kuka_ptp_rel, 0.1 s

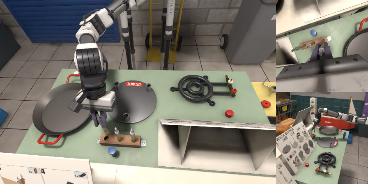R joints 48 78 -68 74 -118 89 26, 914 -163 142, 33 -5 -94, -12 -99 1, 15. Torso joints 642. Base. Camera 1148 4 616, -61 -7 -79, -3 100 -7

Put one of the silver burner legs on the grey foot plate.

PTP_REL {A1 3.10, A2 -1.16, A3 -0.45, A4 5.84, A5 -0.17, A6 1.57, A7 3.00}
GRIP(0.0)
